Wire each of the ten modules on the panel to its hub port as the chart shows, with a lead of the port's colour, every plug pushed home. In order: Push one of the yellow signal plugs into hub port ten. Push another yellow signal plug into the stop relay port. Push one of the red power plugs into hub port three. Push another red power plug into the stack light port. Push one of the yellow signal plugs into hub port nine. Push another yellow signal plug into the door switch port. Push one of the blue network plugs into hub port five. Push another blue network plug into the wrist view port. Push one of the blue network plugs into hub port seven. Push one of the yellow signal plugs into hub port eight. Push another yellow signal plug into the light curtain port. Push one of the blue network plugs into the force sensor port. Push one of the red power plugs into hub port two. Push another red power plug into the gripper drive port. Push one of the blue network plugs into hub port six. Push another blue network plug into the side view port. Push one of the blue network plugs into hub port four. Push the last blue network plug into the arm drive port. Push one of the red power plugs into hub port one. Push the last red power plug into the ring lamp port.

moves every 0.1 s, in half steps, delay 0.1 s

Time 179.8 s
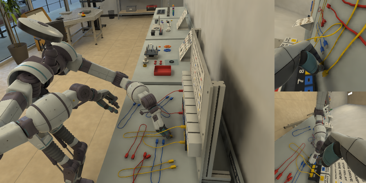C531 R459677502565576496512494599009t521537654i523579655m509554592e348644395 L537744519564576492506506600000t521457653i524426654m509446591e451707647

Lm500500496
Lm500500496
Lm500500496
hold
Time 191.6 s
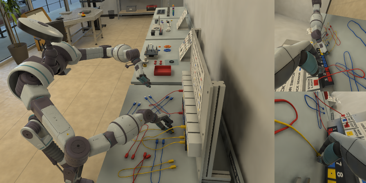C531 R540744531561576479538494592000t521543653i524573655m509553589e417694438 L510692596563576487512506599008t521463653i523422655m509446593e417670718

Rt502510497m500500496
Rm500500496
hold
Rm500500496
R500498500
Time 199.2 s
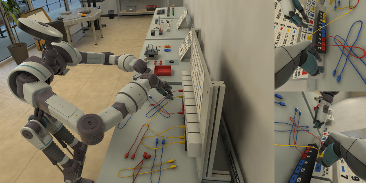C531 R541695556564577495515494599008t521538653i524579655m509555588e435669445 L538716619555577531445506583008t521463653i523422655m509446593e421685709

R438496418i499500500m500500502e431488423 L562550538503460497500
R438496418m500500502e428488426 L551546529503468499500
R437498419e426490430 L537540521503478499500
R437496419e423488433 L523528512501488498500
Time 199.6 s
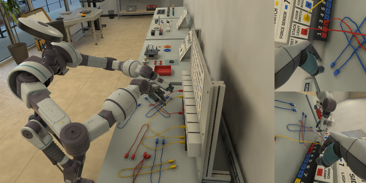C531 R528694539564577495515494599008t521538653i523579655m508554592e420667429 L550726628544577546424506565008t521463653i523422655m509446593e426694700

R436496419499498502500e417484435 L511518505
R436494419e414480438 L504506502
R436496417
R438496418
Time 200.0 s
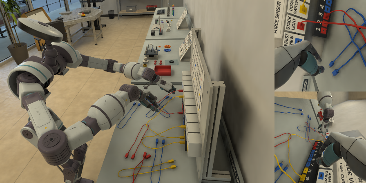C531 R515693521564576495514494599008t521538653i523579655m508554593e403664415 L554730630543577548421506561008t521463653i523422655m509446593e427696697

R439494420500498500500
R445498427
R453498438
R468498455
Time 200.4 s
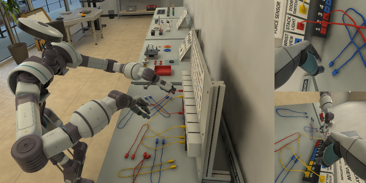C531 R503692506565576496513494599008t521538653i523579655m508554593e383660404 L554731630543577548421506561008t521463653i523422655m509446593e427697697

R480500471
R490500487
hold
hold
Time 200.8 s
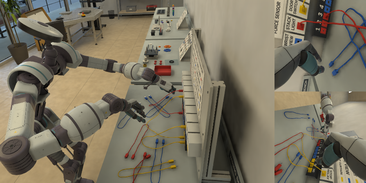C531 R496691498564576496513494599008t521538653i523579655m508554593e375658401 L554731630543577548421506561008t521463653i523422655m509446593e427697697

hold
L500510500
L500522500501500498500
L498536499501502498500
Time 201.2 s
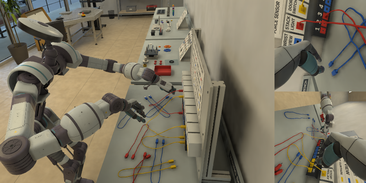C531 R497691498564577496513494599008t521538653i523579655m508554593e375657401 L554731630543577548421506561008t521463653i523422655m509446593e427697697

L497544497
L497546497500502500500
L499540497500502500500
L500526500
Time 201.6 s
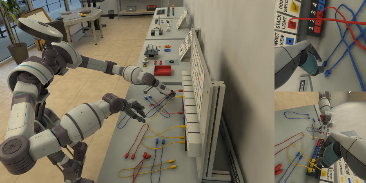C531 R497691498564577496513494599008t521538653i523579655m508554593e375658401 L553741629544576548422506562008t521463653i523422655m509446593e425700696

L500516500
L500506500
hold
hold
hold
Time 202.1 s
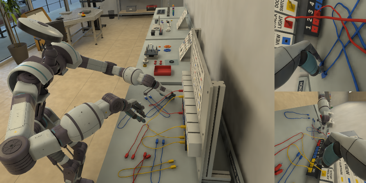C531 R497691498564577496513494599008t521538653i523579655m508554593e375657401 L553744629544576548422506562008t520462653i523422655m509446593e425702696

Lt501497500i500502500
Lt501495500i500504500
hold
Lt501495500i500504500
Lt501495500i500504500
Lt501496499i500503499m500500499
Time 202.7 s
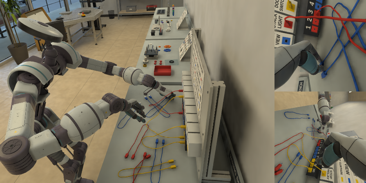C531 R496691498564577496513494599008t521538653i523579655m508554593e375658401 L553744629544576548422506562002t520458653i524425655m509446593e425702696

Lt502488496i502511496m500500497
Lt503482493i503517493m500501496
Lt502489496i502511496m500500496
Lt502492498i501507498m500500496
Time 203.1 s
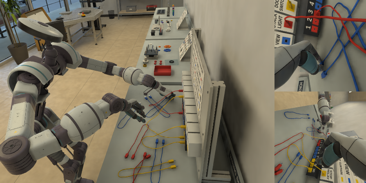C531 R497691498564577496513494599008t521538653i523579655m508554593e375658401 L553744629544576548422506562000t520456653i524427654m509446590e425702696

Lm500500496
Lm500500496
Lm500500496
L500498500
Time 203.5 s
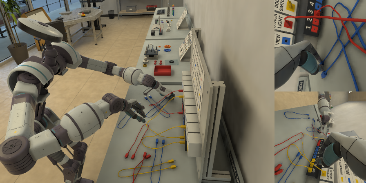C531 R497691498564577496513494599008t521538653i523579655m508554593e375657401 L553744629544576548422506562000t520457653i524426654m509446584e424702696

L500492500m500500496
L497478497500502500500
L491464491500504500500
L483450479499508502500m500499498
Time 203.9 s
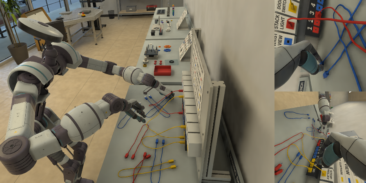C531 R497691498564577496513494599008t521538653i523579655m508554593e375658401 L553741629544576547422506563000t521457653i524426654m509446580e425701696

L478436466499512502500e510470513
L478426455500518500500t502491497i502509497m500499499
L482420446500520500500t502489496i502511496
L485420441499522502500t502487496i502514496
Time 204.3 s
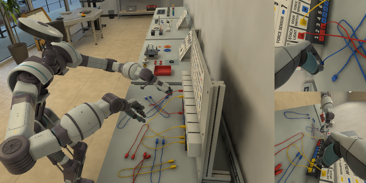C531 R497691498564577496513494599008t521538653i523579655m508554593e375657401 L549729622548576543428506569001t521456653i524426654m509445579e426696699

L488418438499522502500t502484495i502515495
L490420439499522502500t503482494i503517494
L490420439499524502500t503484495i502515495
L487426435500526500500t503482494i502517494e532468488
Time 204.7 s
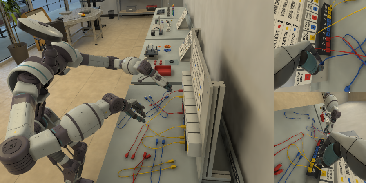C531 R497691498564577496513494599008t521538653i523579655m508554593e375657401 L547711609554576535440506580000t520456652i525427654m509445579e432690697

R500500500 L486438428500526500500t504480493i503519493e531472483
L485458421499530502500
L486476413497532501500
L486492408497534501500
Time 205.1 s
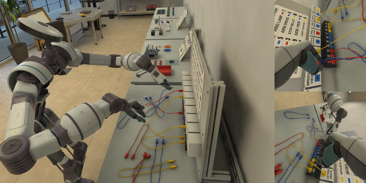C531 R497691498564577496513494599008t521538653i523579655m508554593e375657401 L543697590561576522460506592000t520456652i525427654m509445579e439684693

L484498403499536502500
L483504405500538500500
L485514406498536499500
L486528413497534501500
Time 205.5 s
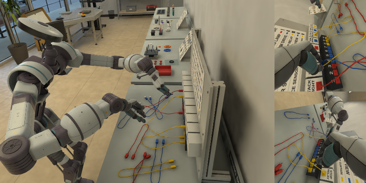C531 R497691498564577496513494599008t521538653i523579655m508554593e375657401 L540698569565576505486505599000t520456652i525427654m509445579e445685685

L488544420499532502500
L493560433500526500500
L499572447498520499500
L511578461498514499500e503524473
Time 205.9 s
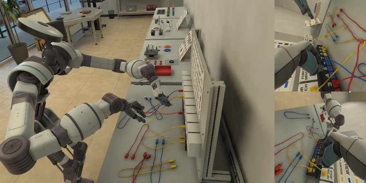C531 R497691498564577496513495599008t521538653i523579655m508554593e375657401 L538706554564577493505505600000t520456652i525427654m509444579e449689676

L523576473499508502500t504483494i502517493
L535572485500504500500t504485495i502515494
L542566490t504483495i502517494
L540558494t505480493i503519493
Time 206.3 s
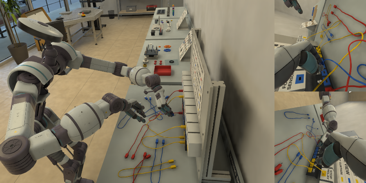C531 R497691498564577496513495599008t521538653i523579655m508554593e375657401 L543722547563577488512506599000t520456652i525427654m509444579e450694670

L533544495t504480493
L525534498
L516522498t504483494i502516494
L507512499t504486495i502514495
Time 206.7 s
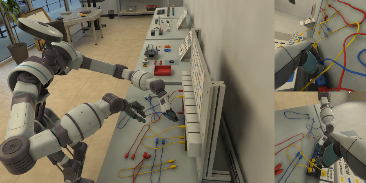C531 R497691498564577496513494599008t521538653i523579655m508554593e375657401 L551733546563577488512506599000t521456652i525427654m509444579e451697664

L502504501t503492498i500508498m500499499
Lt503493498i501507498
hold
Lm500500501
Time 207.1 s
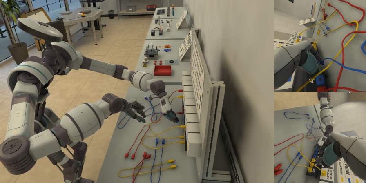C531 R497691498564577496513494599008t521538653i523579655m508554593e375657401 L552734546563576488512506599001t521457653i524426654m509444578e451697663

hold
hold
hold
hold
L508498501495500498500
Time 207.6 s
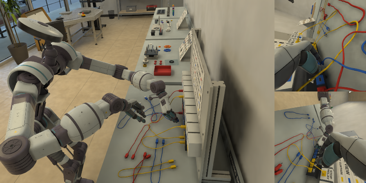C531 R497691498564577496513494599008t521538653i523579655m508554593e375657401 L552734546563576488512506599001t522457653i524426654m509444579e451697663

L514496502492498499500
L512498503494498499500
L507498499
L508500497
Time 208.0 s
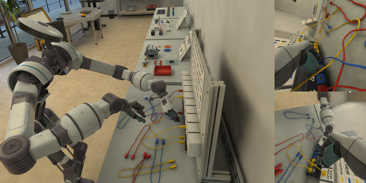C531 R497691498564577496513494599008t521538653i523579655m508554593e375657401 L554734546564575485512510599001t522457653i524426654m509444579e450698664

L510498498
L509498500
L507500499
hold
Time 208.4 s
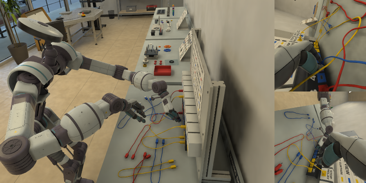C531 R497691498564577496513494599008t521538653i523579655m508554593e375657401 L556734546564575485512510599001t522457653i524426654m509444579e451698662

L503500499
L504500500
L505502498
hold
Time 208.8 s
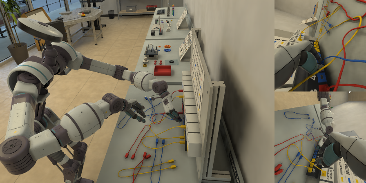C531 R497691498564577496513494599008t521538653i523579655m508554593e375657401 L556733546564575485512510599001t522457653i524426654m509444579e451698662

Lt500490497i501510496
Lt500488497i501512496
Lt501485495i502514495
L502500501t502483495i503516495
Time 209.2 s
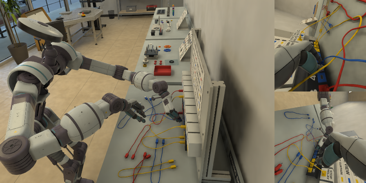C531 R497691498564577496513494599008t521538653i523579655m508554593e375657401 L557734546564575485512510599001t522457653i524427654m509444579e451698661

Lt502481494i503518494
Li503519493
L503502499t502481493i503520492
L507502499
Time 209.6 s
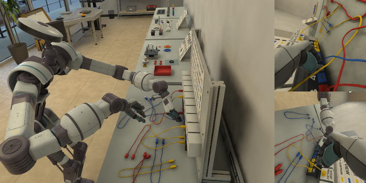C531 R497691498564577496513494599008t521538653i523579655m508554593e375657401 L557734546564575485512510599000t522456653i524427654m509444579e451698662

L513502499
L518502499
L519504497
L521504498
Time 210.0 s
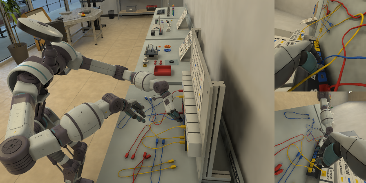C531 R496691498564576496513494599008t521538653i523579655m508554593e375657401 L558734546564575485512510599000t522456652i524428654m509444579e452698660

L522506499
hold
hold
L508504501
L502502501
